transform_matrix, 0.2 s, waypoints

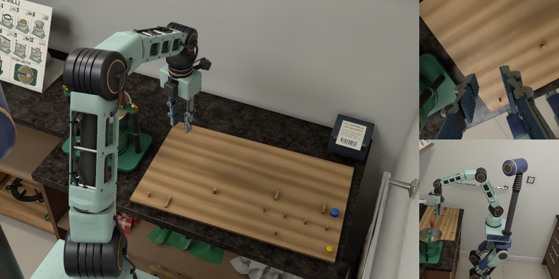R 531 39 1026, 1 1 -100, -24 -97 -1, 35. Base. Camera -421 -413 2013, 66 25 -71, 38 -92 2
matrix: 0.971 -0.240 0.008 0.531 -0.240 -0.971 0.010 0.039 0.006 -0.011 -1.000 1.026; gripper: 0.035
base: 0.000 0.000 0.000

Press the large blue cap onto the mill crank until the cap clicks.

matrix: 0.971 -0.240 0.008 0.531 -0.240 -0.971 0.009 0.039 0.006 -0.011 -1.000 1.026
base: -0.003 -0.016 0.000
